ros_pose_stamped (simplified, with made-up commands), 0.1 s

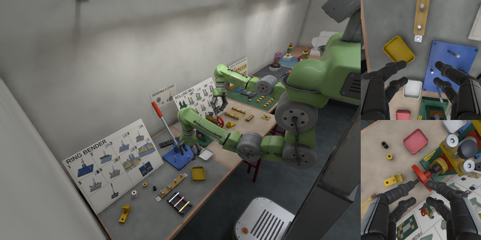R 588 -122 151, -19 28 -94, 58 81 12, 21, tips 19 -18 146, 18 18 146, -18 18 147, -18 -18 146. L 480 301 110, 0 0 -100, 99 13 0, 54, tips 19 34 147, 18 -35 146, -18 -34 146, -18 34 147. Base. Camera -21 799 841, 61 -55 -58, -71 -71 -7
right_pose: {position: {x: 0.5883, y: -0.1218, z: 0.1512}, orientation: {x: -0.293, y: -0.941, z: -0.105, w: 0.133}}
right_gripper: {position: 0.0208}
right_thumb: {thumb_x: 0.0185, thumb_y: -0.0184, thumb_z: 0.1464}
right_index: {index_x: 0.0184, index_y: 0.0184, index_z: 0.1464}
right_middle: {middle_x: -0.0184, middle_y: 0.0180, middle_z: 0.1466}
right_ring: {ring_x: -0.0184, ring_y: -0.0180, ring_z: 0.1463}
left_pose: {position: {x: 0.4798, y: 0.3012, z: 0.1095}, orientation: {x: -0.659, y: -0.752, z: 0.000, w: 0.002}}
left_gripper: {position: 0.0538}
left_thumb: {thumb_x: 0.0185, thumb_y: 0.0344, thumb_z: 0.1467}
left_index: {index_x: 0.0184, index_y: -0.0353, index_z: 0.1464}
left_middle: {middle_x: -0.0184, middle_y: -0.0342, middle_z: 0.1461}
left_ring: {ring_x: -0.0184, ring_y: 0.0345, ring_z: 0.1466}
base: {forward: 0.0000, left: 0.0000, turn_left: 0.000}

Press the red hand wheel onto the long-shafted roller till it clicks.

right_pose: {position: {x: 0.5857, y: -0.1280, z: 0.1506}, orientation: {x: -0.365, y: -0.910, z: -0.136, w: 0.142}}
right_gripper: {position: 0.0207}
right_thumb: {thumb_x: 0.0185, thumb_y: -0.0184, thumb_z: 0.1463}
right_index: {index_x: 0.0184, index_y: 0.0177, index_z: 0.1465}
right_middle: {middle_x: -0.0184, middle_y: 0.0175, middle_z: 0.1461}
right_ring: {ring_x: -0.0184, ring_y: -0.0181, ring_z: 0.1463}
left_pose: {position: {x: 0.4798, y: 0.3012, z: 0.1098}, orientation: {x: -0.659, y: -0.752, z: 0.000, w: 0.002}}
left_gripper: {position: 0.0539}
left_thumb: {thumb_x: 0.0185, thumb_y: 0.0343, thumb_z: 0.1467}
left_index: {index_x: 0.0184, index_y: -0.0359, index_z: 0.1464}
left_middle: {middle_x: -0.0184, middle_y: -0.0345, middle_z: 0.1461}
left_ring: {ring_x: -0.0184, ring_y: 0.0346, ring_z: 0.1467}
base: {forward: -0.0001, left: 0.0000, turn_left: 0.000}
